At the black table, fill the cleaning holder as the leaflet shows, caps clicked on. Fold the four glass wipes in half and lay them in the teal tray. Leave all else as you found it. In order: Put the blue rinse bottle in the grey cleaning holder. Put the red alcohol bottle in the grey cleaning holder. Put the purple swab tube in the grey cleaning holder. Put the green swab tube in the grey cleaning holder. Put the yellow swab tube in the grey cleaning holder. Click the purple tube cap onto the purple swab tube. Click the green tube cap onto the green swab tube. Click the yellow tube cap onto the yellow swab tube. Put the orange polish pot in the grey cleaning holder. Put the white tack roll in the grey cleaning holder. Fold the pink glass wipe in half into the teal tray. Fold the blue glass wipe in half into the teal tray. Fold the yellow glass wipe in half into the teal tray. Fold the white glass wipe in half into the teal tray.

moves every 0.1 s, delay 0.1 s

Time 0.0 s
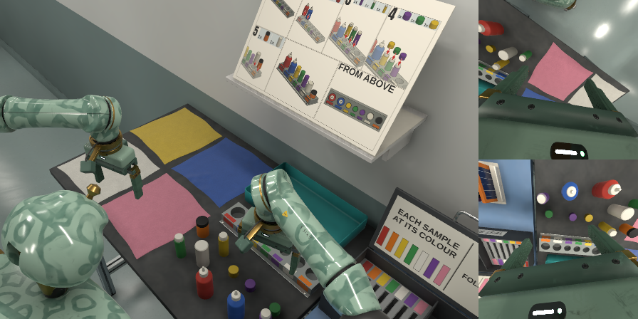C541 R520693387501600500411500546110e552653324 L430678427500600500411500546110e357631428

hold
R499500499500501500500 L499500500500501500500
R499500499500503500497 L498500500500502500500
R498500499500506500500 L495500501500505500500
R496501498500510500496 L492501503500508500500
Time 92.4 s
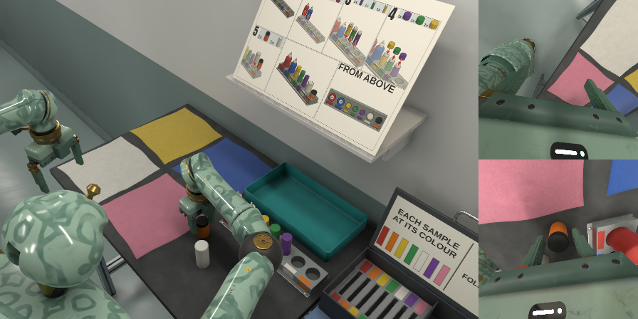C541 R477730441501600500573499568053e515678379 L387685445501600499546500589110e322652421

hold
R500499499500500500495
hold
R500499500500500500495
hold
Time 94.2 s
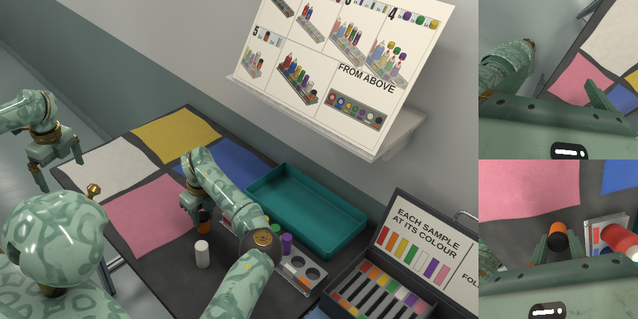C541 R478722442501600500573499568035e515672379 L387685445501600499546500589110e322652421

R523478482
R529487475
R532493472e534501474
R532496470
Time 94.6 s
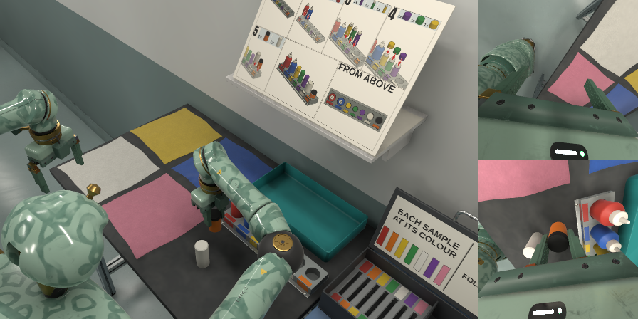C541 R490715432501600501573499568035e528669371 L387685445501600499546500589110e322652421

R531498470
R531497469
R532497469
R533497470
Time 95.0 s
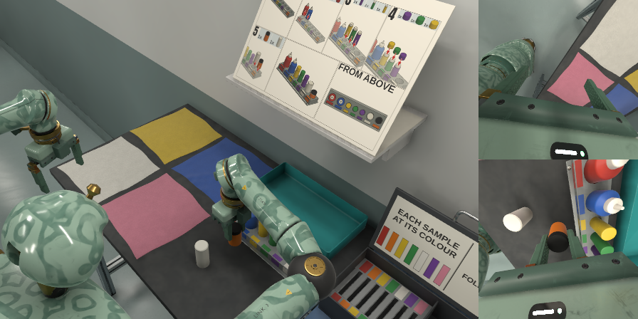C541 R504714419501600501573499568035e541669357 L387685445501600499546500589110e322652421

R532498470
R533498471
R534498473500500500500
R536498477
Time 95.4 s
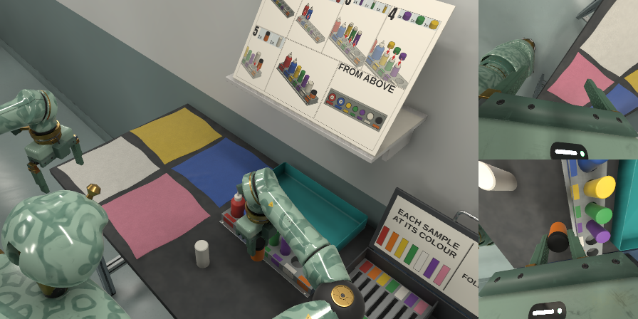C541 R519714407500600501573499568035e550668342 L387685445501600499546500589110e322652421

R538498481
R540498487
R541498493
R543498498
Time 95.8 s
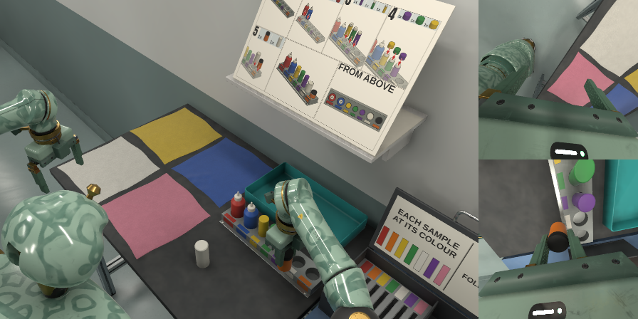C541 R537713402500600500573500568035e553667332 L387685445501600499546500589110e322652421

R541501501
R530510502
R519518501
R509518500
